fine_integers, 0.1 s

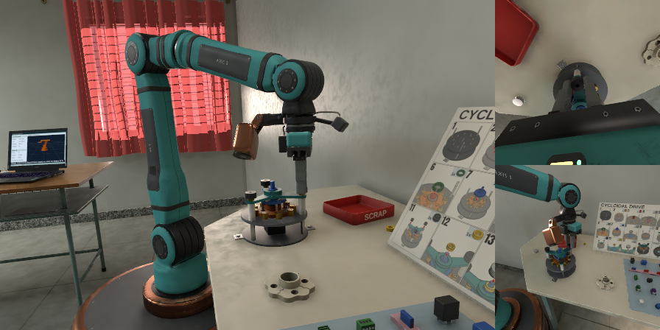R 474 -240 113, 0 0 -100, -4 -100 0, 24. Camera 491 -923 282, -19 97 -17, 98 18 -6
47404,-24024,11337,31388,-685,-56,2374

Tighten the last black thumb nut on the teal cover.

47392,-23971,11319,31395,-805,63,3874
